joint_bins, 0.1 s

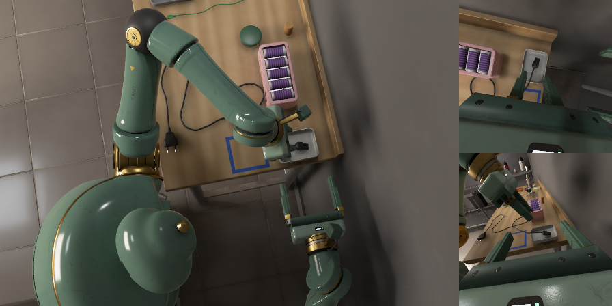R joints 107 15 -59 92 -83 56 -43, 567 140 983, -10 97 -23, 99 10 1, 97. L joints 15 134 41 120 -88 86 34, 535 253 966, 42 5 -90, 9 -100 -1, 34. Torso joints 58. Camera 386 -6 2154, 1 19 -98, 100 -6 0

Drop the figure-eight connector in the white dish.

done
